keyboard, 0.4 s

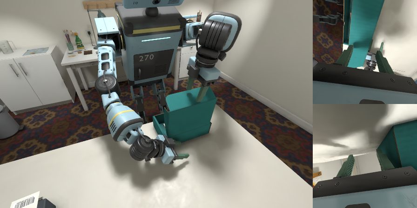R 99 555 378, 79 53 32, -37 0 93, 60. L 137 307 460, -12 99 9, 36 13 -92, 60. Base. Camera 1391, -2 62 79, 100 2 0

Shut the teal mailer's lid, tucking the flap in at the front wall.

R> a2 w3 L> a11 f38 w27 e1
